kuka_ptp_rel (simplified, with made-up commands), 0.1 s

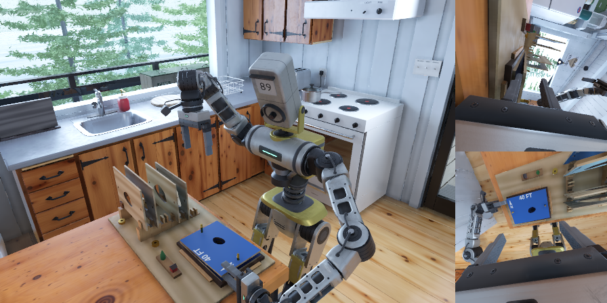R joints 145 6 -118 62 -30 96 -132, 426 -12 392, 3 14 -99, 0 -99 -14, 110. L joints 70 52 -101 67 7 75 -31, 483 182 62, 1 -100 0, 0 0 100, 37. Torso joints 443. Base. Camera 927 770 802, -56 -71 -42, -77 63 -3

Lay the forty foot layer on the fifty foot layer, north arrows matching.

L: PTP_REL {A1 -0.10, A2 0.34, A3 0.09, A4 -0.63, A5 -0.14, A6 0.95, A7 0.08}
L: GRIP(36.9)
